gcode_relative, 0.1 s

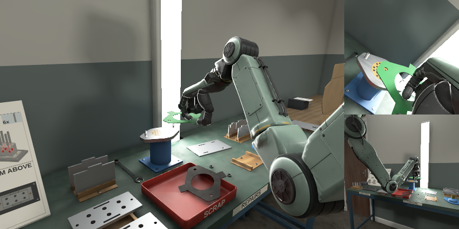R 682 6 164, 6 2 -100, 93 37 6, 16, tips 23 31 129, 23 80 131, 8 52 83, -13 50 74. Base. Camera 54 292 396, 91 -30 -28, -32 -95 0

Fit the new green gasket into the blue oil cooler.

G91 G1 X6.1 Y19.7 Z-0.5 A0.0 B0.0 C0.0 S1.4
